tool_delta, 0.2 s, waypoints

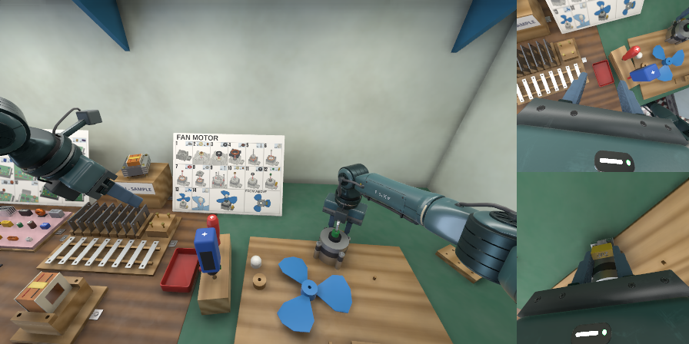R 252 529 476, 0 100 0, 84 -1 -54, 35. L -267 273 341, 28 86 43, 84 0 -55, 56. Base. Camera 584, 0 54 84, 100 0 0

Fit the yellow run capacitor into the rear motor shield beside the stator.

R499500501500500500494 L500500500 B500500500
